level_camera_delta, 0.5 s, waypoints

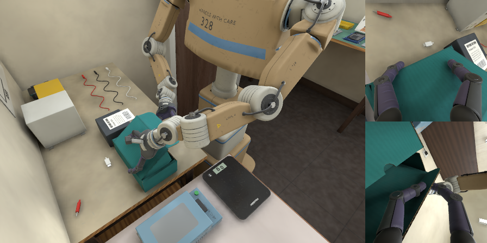R -59 541 488, 7 -11 -99, 85 -52 12, 5, tips 0 -8 143, 0 14 145. L -184 584 412, -67 72 16, -18 -37 91, 95, tips 0 55 146, 0 -56 147. Base. Camera 674, 0 71 70, 100 0 0

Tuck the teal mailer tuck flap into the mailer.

R481512487507503486495t500515492i500471485 L500500499505496499470t500493500i500512500 B500500500
